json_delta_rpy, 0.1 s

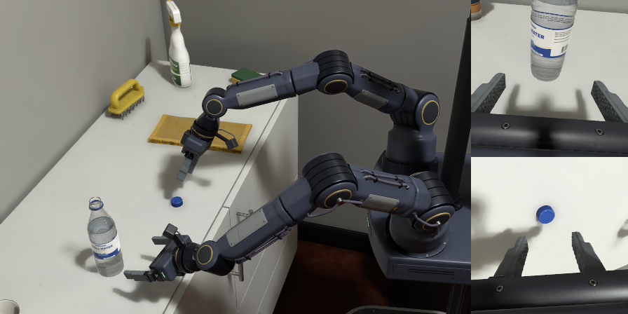R 684 45 98, 40 24 -88, 13 94 32, 55. L 719 362 85, 87 -30 -38, -32 -95 3, 110. Camera 271 1409 1192, 16 -79 -60, -99 -16 -5

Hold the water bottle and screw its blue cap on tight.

{"right": {"position": {"x": 4.7, "y": 1.5, "z": -8.1}, "rotation": {"roll": -1.6, "pitch": -0.9, "yaw": 1.0}}, "left": {"position": {"x": 7.0, "y": -0.3, "z": -7.5}, "rotation": {"roll": 0.4, "pitch": -0.2, "yaw": 0.1}}}
